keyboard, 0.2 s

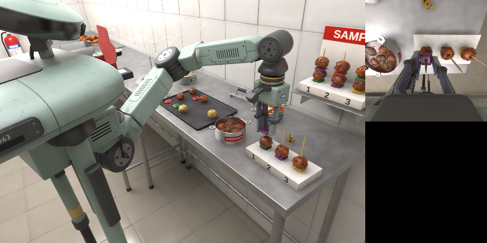R 217 429 630, 0 100 0, 52 0 -86, 27. Base. Camera 536, -5 52 85, 100 10 0

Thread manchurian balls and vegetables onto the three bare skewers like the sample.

> f11 x3
